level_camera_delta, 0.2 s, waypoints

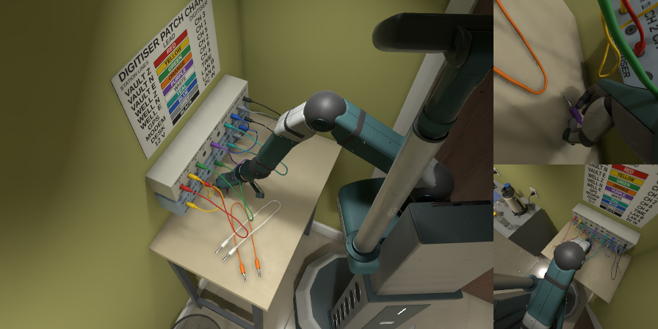R -117 1152 707, -5 92 39, -99 -1 -11, 13, tips 17 27 107, 17 67 108, 6 43 74. Base. Camera 2004, -3 82 57, 100 4 0

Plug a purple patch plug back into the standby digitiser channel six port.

R499498506508493501496t500503500i501495500m500500500 B500500500
